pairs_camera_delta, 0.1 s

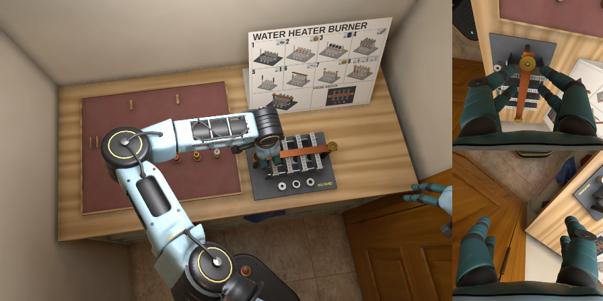R 514 147 830, 0 30 95, -74 -64 20, 112, tips 19 -66 131, 19 66 131, -19 66 131, -19 -66 131. L 112 4 967, 10 27 96, -28 -92 29, 37, tips 19 27 131, 19 -26 131, -19 -26 131, -19 26 131. Base. Camera 1077, 0 -30 -95

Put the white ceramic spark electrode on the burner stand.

R: position x=+0 y=+0 z=+0 rotation rx=+0.0 ry=-0.1 rz=+0.0 | L: position x=+0 y=-1 z=-2 rotation rx=-0.1 ry=+0.0 rz=+0.0 grip=-1 thumb thumb_x=+0 thumb_y=+0 thumb_z=+0 index index_x=+0 index_y=+0 index_z=+0 middle middle_x=+0 middle_y=+0 middle_z=+0 ring ring_x=+0 ring_y=+1 ring_z=+0 | base forward=+0 left=+0 turn_left=+0.0
